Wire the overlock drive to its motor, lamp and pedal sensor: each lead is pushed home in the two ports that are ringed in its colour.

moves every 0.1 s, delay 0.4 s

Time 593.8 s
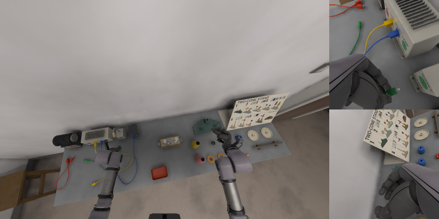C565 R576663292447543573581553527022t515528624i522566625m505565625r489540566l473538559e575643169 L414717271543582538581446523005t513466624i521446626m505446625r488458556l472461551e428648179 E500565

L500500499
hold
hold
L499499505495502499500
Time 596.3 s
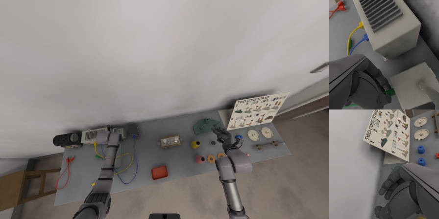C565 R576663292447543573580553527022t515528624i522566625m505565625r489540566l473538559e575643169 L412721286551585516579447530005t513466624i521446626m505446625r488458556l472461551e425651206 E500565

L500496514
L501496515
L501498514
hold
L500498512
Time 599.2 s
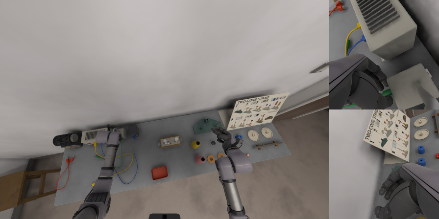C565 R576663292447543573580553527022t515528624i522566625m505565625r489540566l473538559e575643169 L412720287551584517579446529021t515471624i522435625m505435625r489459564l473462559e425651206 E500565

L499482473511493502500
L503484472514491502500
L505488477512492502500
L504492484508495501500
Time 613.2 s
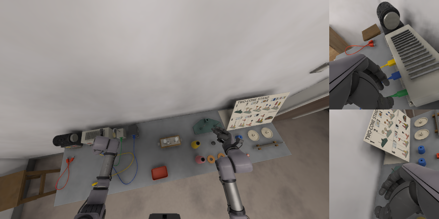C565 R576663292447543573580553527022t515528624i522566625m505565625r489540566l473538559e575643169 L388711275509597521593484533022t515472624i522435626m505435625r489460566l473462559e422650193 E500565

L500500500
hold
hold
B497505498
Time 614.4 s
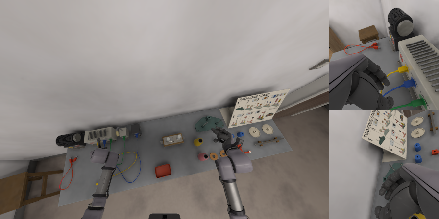C565 R576663292447543573581553527022t515528624i522566625m505565625r489540566l473538559e575643169 L389708269507593536593481532022t515472624i522435626m505435625r489460566l473462559e421647179 E500565

B473561479
B476556480
L502500501500500500500 B478552482
B480545485
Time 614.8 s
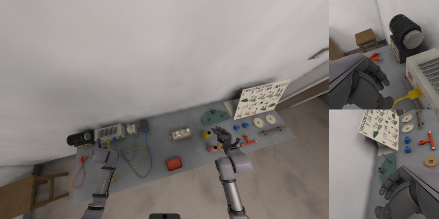C565 R576663292447543573580553527022t515528624i522566625m505565625r489540566l473538559e575643169 L389708269506593536593481532022t515472624i522435626m505435625r489460566l473462559e421646179 E500565

B484536488
B489525491
B493514495
hold
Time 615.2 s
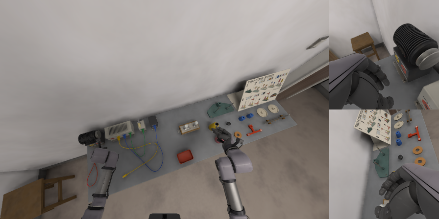C565 R576663292447543573580553527022t515528624i522566625m505565625r489540566l473538559e575643169 L389707269506593536593481532022t515472624i522435626m505435625r489460566l473462559e421646179 E500565

hold
hold
hold
hold
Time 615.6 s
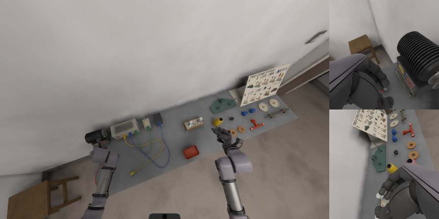C565 R575663292447543573580553527022t515528624i522566625m505565625r489540566l473538559e575643169 L389707269506593536593482532022t515472624i522435626m505435625r489460566l473462559e421646179 E500565

hold
hold
L498500495499496504500t500503500i500497500m500497500
L495501490497492508500
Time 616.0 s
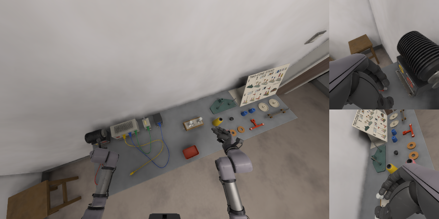C565 R576663292447543573580553527022t515528624i522566625m505565625r489540566l473538559e575643169 L389707269506593536593481532022t515472624i522435626m505435625r489460566l473462559e421647179 E500565

L492504484496487513500
L489507480495484517500
L489518478495485517500
L490527481496489513500
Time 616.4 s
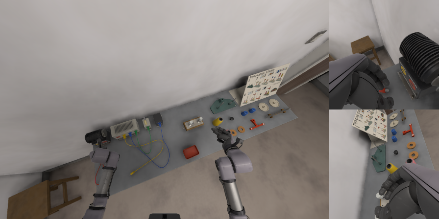C565 R576663292447543573580553527022t515528624i522566625m505565625r489540566l473538559e575643169 L388707267501594535592485536025t515473624i522434626m505434625r489460566l473462559e422647179 E500565

L493527485497493508500
L496519492499496504500
L498510497
L499503499500500500500
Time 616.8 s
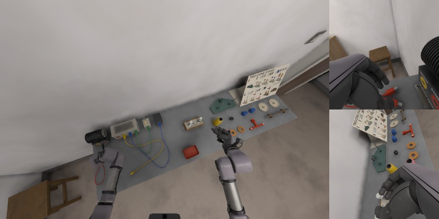C565 R576663292447543573581553527022t515528624i522566625m505565625r489540566l473538559e575643169 L383713259474593526584508554028t515475624i522432626m505432625r489460566l473462559e429649182 E500565

L500500500
hold
hold
hold
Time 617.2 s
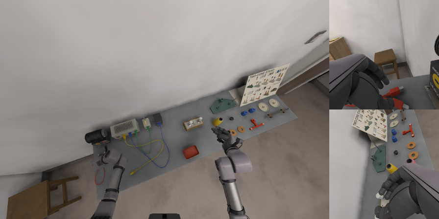C565 R576663292447543573581553527022t515528624i522566625m505565625r489540566l473538559e575643169 L381720256468592523580514558028t515475624i522432626m505432625r489460566l473462559e431650185 E500565

L493503503t500497500i500504500m500504500
L485507506t500496499i500503499m500502499
L478510508500501500500t501485497i499509498m500507498r500499498l500500498
L477513508t500499500i500501500m500501500r500500501l500500501
L485517505t500496500i500503500m500502500r500499500l500500499
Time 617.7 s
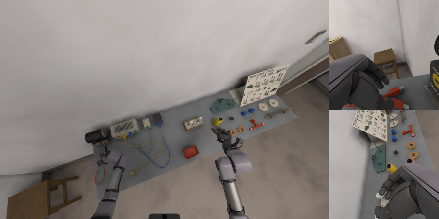C565 R576663292447543573581553527022t515528624i522566625m505565625r489540566l473538559e575643169 L381720256468592523580513558028t515475624i522432626m505432625r489460566l473462559e431650185 E500565

L495517502t501489496i499506498m500507498r500500498l500500498
L503513496t500501500i500499500m500500501r500500501l500500501
L506508492t500505502i500496501m500498501r500501501l500500501
L507505489t499510503m500496502
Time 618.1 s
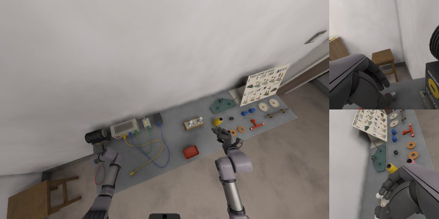C565 R576663292447543573580553527022t515528624i522566625m505565625r489540566l473538559e575643169 L372725259468592523581514557015t515467623i522438625m505437624r489460565l473462559e426650190 E500565

L507503490t499506502
Lm500499500
hold
hold
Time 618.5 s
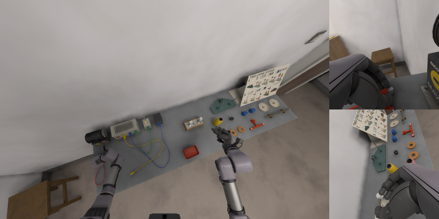C565 R576663292447543573580553527022t515528624i522566625m505565625r489540566l473538559e575643169 L373730257468592523581513557016t516468624i522437625m505437625r489460566l473462559e427651192 E500565

L501499499500501500500t498502500
L502498498500502500500
L501500498500502500500
L501503499500502500500t500499500
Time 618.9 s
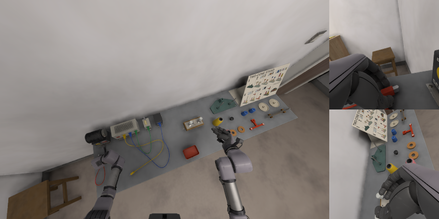C565 R576663292447543573580553527022t515528624i522566625m505565625r489540566l473538559e575643169 L374730255468592523581513557019t516470624i522436625m505435625r489460566l473462559e428651190 E500565

hold
L500502499
hold
Lt500501500
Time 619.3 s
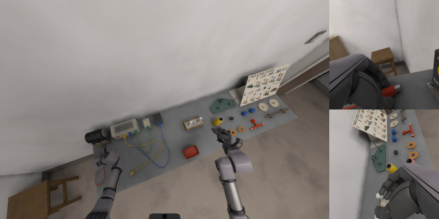C565 R576663292447543573580553527022t515528624i522566625m505565625r489540566l473538559e575643169 L375730255469592524582513555021t514471624i522436625m505435625r489460566l473462559e428650189 E500565

Lt500499500i500502500m500502500
Lt500495500i499505500m500505500
Lt500496500i499506500
Lt500495500i499506500m500505500
Lt499496500i499506500m500505500
Lt499500500i500503500m500505500
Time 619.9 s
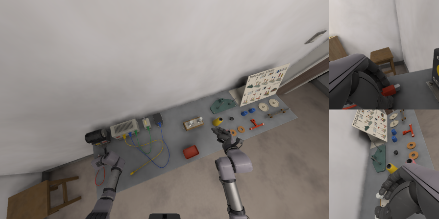C565 R576663292447543573581553527022t515528624i522566625m505565625r489540566l473538559e575643169 L375730255469592525583513555020t515470624i522436625m505436625r489460566l473462559e428650188 E500565

Li500501499m500505500
Lt500492498i499506498m500503499
Lt502477491i499513495m500509495r500499498l500500498
Lt505464484i498519493m500515492r500500497
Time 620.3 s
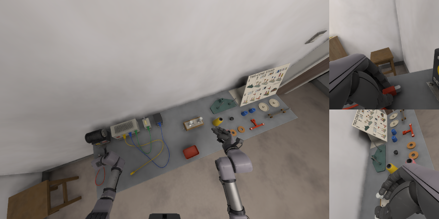C565 R576663292447543573580553527022t515528624i522566625m505565625r489540566l473538559e575643169 L375730255469592524583513555010t515467625i521442626m505441625r489460566l473462559e428650188 E500565

Lt506462481i498521491m500517490l500500497
Lt506464482r500500497
Li498521490r500500497l500500498
Ll500500498
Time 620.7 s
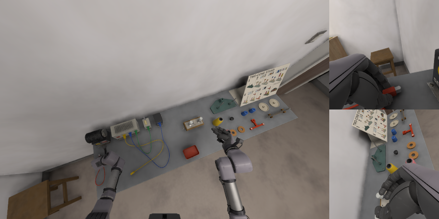C565 R576663292447543573580553527022t515528624i522566625m505565625r489540566l473538559e575643169 L374730255469592524583514555008t515466624i521443626m505443625r489460566l473462559e428650188 E500565

Lr500500497l500500498
hold
Lr500499497l500499498
hold
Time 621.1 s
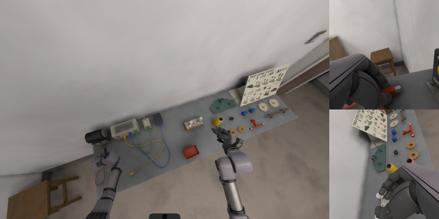C565 R576663292447543573580553527022t515528624i522566625m505565625r489540566l473538559e575643169 L375730255469592524583514555006t515464624i521443626m505443625r489460561l473462556e428650188 E500565

hold
Lr500499498l500499498
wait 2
L500492500501500497500
L500480500503500493500
L499467500506501488500t505467484i498520491m500515492r500499500l500499499
L501460501508502483500t504474489i499516493m500512494
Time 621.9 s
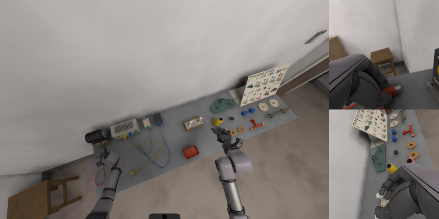C565 R576663292447543573580553527022t515528624i522566625m505565625r489540566l473538559e575643169 L375730255469592524583513555006t515464624i521444626m505443625r488458556l472461551e428650188 E500565

L509466505510503477500t505471487i499518492m500513493
L518477509512503473500t506467484i498519491m500515492
L525490512513503472500t506464481i498521490m500517490
L529498514513503471500m500517491
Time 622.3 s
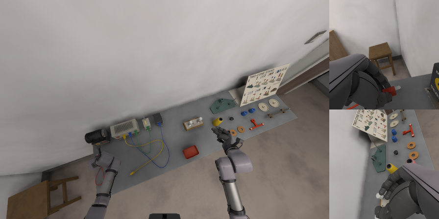C565 R576663292447543573580553527022t515528624i522566625m505565625r489540566l473538559e575643169 L375720255481593530584499554006t515464624i521444626m505443625r488458556l472460551e423648181 E500565

L530502515514503470500
L529505514514503470500t506465482
L529506514513503470500
L529507515513503471500
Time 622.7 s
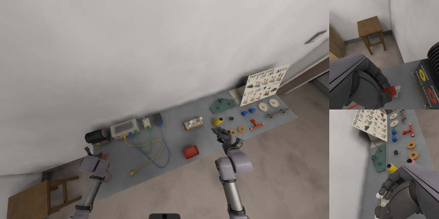C565 R576663292447543573580553527022t515528624i522566625m505565625r489540566l473538559e575643169 L385712259518587546578459547006t515464624i521444626m505443625r488457556l472460550e407638171 E500565

L528508516513503471500
L525511517513502472500
L517517519511502475500
L508522519509502480500
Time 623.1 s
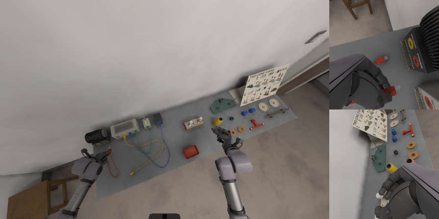C565 R576663292447543573580553527022t515528624i522566625m505565625r489540566l473538559e575643169 L400713266553561559553422532006t515464624i521444626m505443625r488457556l472460550e396631170 E500565

L501521517507501486500
L497517513504500491500
L497510507
L499504502500500499500t506468484i498520491m500515492
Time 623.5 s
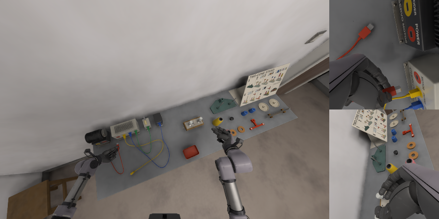C565 R576663292447543573581553527022t515528624i522566625m505565625r489540566l473538559e575643169 L410717273572526564520403516006t515464624i521444626m505443625r488457556l472460550e394633176 E500565

Lt505475489i499516493m500512494
hold
L499500502t505474489
L497500508
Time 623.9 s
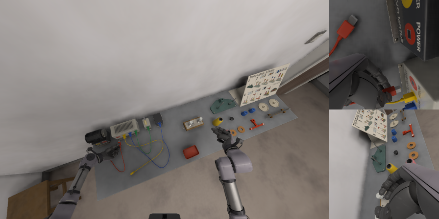C565 R576663292447543573581553527022t515528624i522566625m505565625r489540566l473538559e575643169 L410722278575514565509401510006t515464624i521444626m505443625r488457556l472460550e396638187 E500565

L495500514
L495499516500499499500
L495500512
L497500506
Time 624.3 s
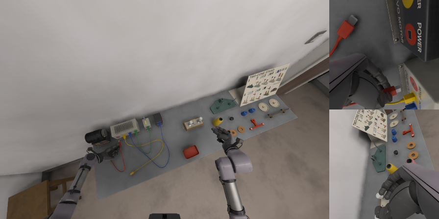C565 R576663292447543573580553527022t515528624i522566625m505565625r489540566l473538559e575643169 L409722278575514565509401511006t516465624i521443626m505443625r488457556l472460550e396638187 E500565

hold
hold
hold
L499501501502500501500
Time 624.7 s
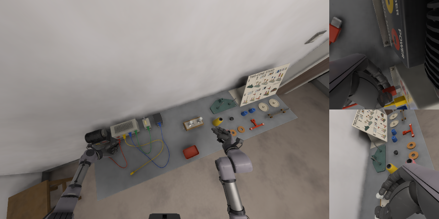C565 R576663292447543573581553527022t515528624i522566625m505565625r489540566l473538559e575643169 L407722284574513566508401511006t516465624i521443626m505443625r488457556l472460550e397639192 E500565

L498502502503500501500
L498501502
L498500503501500500500
L498499505
L499498506
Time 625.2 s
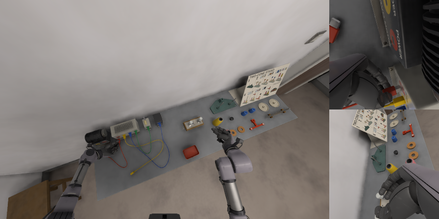C565 R576663292447543573580553527022t515528624i522566625m505565625r489540566l473538559e575643169 L407722284574513566508401510006t516465624i521443626m505443625r488457556l472460550e397639193 E500565

L499498505t505470487i499518493m500513493
Lt505467484i498520491m500515492
Lt506464482i498522490m500517491
hold
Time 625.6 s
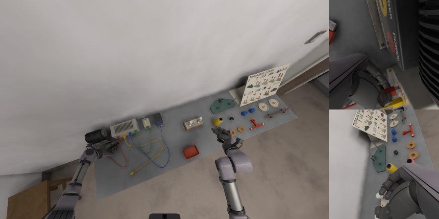C565 R576663292447543573581553527022t515528624i522566625m505565625r489540566l473538559e575643169 L406723285574511566509401508006t515465624i521444626m505443625r488457556l472460550e397639194 E500565

hold
L499498505
L498498508
L497497510
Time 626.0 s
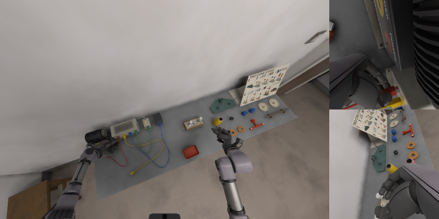C565 R576663292447543573581553527022t515528624i522566625m505565625r489540566l473538559e575643169 L406722286574512566509401508006t515464624i521443626m505443625r488457556l472460550e397639195 E500565

L497496511
L497496513
L497495514
L498496513
L498497511
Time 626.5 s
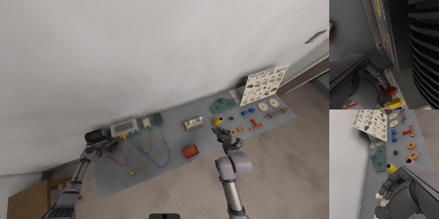C565 R576663291447543573581553527022t515528624i522566625m505565625r489540566l473538559e575643169 L406722287574512566508401508006t514464624i521444626m505443625r488457556l472460550e397639196 E500565

L497496511
L497495510
L497493510
L498493511
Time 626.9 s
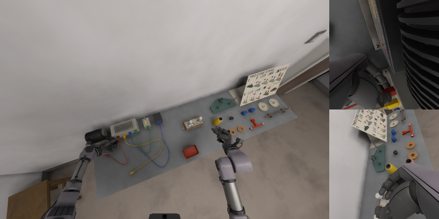C565 R576663291447543573581553527022t515528624i522566625m505565625r489540566l473538559e575642169 L405722288574512566508401509006t514464624i521444626m505443625r488457556l472460550e397640198 E500565

L499494511
L499496511
L499498507
L499500503t508465482
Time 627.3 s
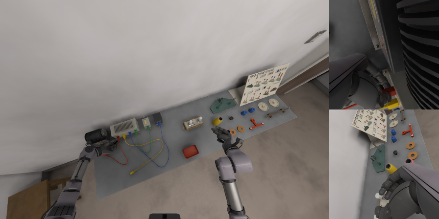C565 R576663291447543573581553527022t515528624i522566625m505565625r489540566l473538559e575642169 L405722288574512566508401509006t514464624i521443626m505443625r488457556l472460550e396640198 E500565

L500501500
L500501499
L500501499
hold
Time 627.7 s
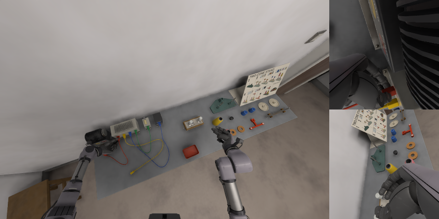C565 R576663291447543573581553527022t515528624i522566625m505565625r489540566l473538559e575642169 L406722288574512566508401509006t514464624i521443626m505443625r488457556l472460550e397640197 E500565

hold
L500500501t503481493i499511496m500508496
L499500502t499500500i500501500m500501500
Lt500501500i500499500m500499500
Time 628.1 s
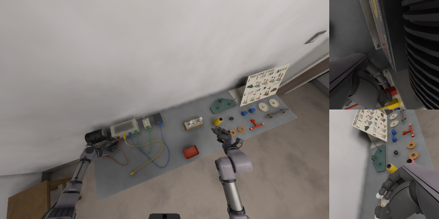C565 R576663292447543573580553527022t515528624i522566625m505565625r489540566l473538559e575643169 L406722287574511566509401507006t515465624i521444626m505444625r488457556l472460550e397640196 E500565

L500500501
Lt501500499i500499499m500499499
L500499499i500499500m500499500
L495498493t501504500i501495500m500495500
L490496486t500506500i501490499m500491500r500502505l500501504
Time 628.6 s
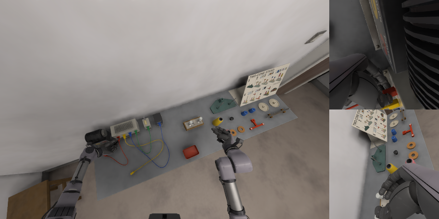C565 R576663292447543573580553527022t515528624i522566625m505565625r489540566l473538559e575643169 L406723288574512566509401508010t515467625i521442626m505442626r488457556l472460550e397640197 E500565

L490491477t500504500r500501505
L494484472i500496500m500497500r500501505l500501504
L500476471i500501500r500501505l500501505
L505471475r500501505
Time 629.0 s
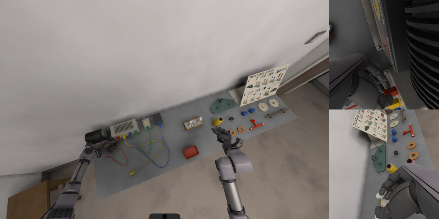C565 R576663292447543573581553527022t515528624i522566625m505565625r489540566l473538559e575643169 L404722286574512566509401507015t516469624i522439626m505439625r488457556l472460550e396639196 E500565

L507476481r500501504l500501504
L506483487
L504492494
hold
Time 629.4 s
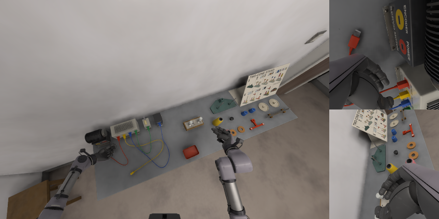C565 R576663292447543573580553527022t515528624i522566625m505565625r489540566l473538559e576643169 L403714275574512566509401508023t515472624i522434625m505434625r489459563l473461556e388631185 E500565

hold
L500500500
Lt500503500i500497500m500497500
L498499499497499503500t500505500i500495500m500495500
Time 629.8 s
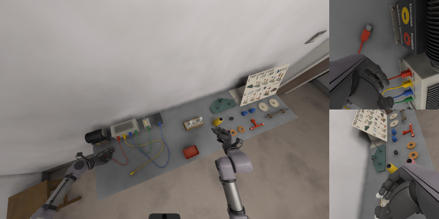C565 R576663292447543573580553527022t515528624i522566625m505565625r489540566l473538559e575643169 L405708270574512566509401508023t515472624i522435625m505434625r489460566l473462559e382622178 E500565

L497499498492497506500
L496498497488494511500
L496497497484492514500
L495497497482491516500
L494497498480490518500
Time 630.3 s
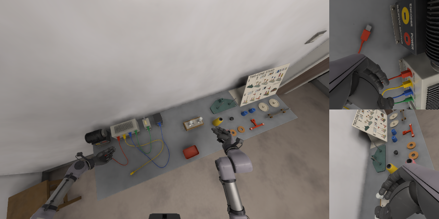C565 R576663292447543573581553527022t515528624i522566625m505565625r489540566l473538559e575643169 L404708270573514566510401509027t515474624i522432625m505432625r489460566l473462559e382622177 E500565

L493497499480490520500
L493498499480490520500
L494499499479489519500
L494499499479489519500
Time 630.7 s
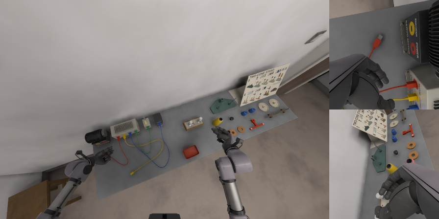C565 R576663292447543573580553527022t515528624i522566625m505565625r489540566l473538559e575643169 L402708268562541567526409532032t515477624i523430625m505430625r489460566l473462559e385623173 E500565

L494501499478490519500
L495503499478490519500
L495505499478490519500
L495509499479490519500
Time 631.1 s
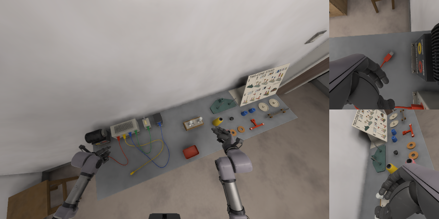C565 R576663292447543573581553527022t515528624i522566625m505565625r489540566l473538559e575643169 L398708267536574557542433561032t515477624i523430625m505430625r489460566l473462559e397635176 E500565

L493516498481491516500
L493523497484493513500
L493522497488495510500
L496517498493497506500
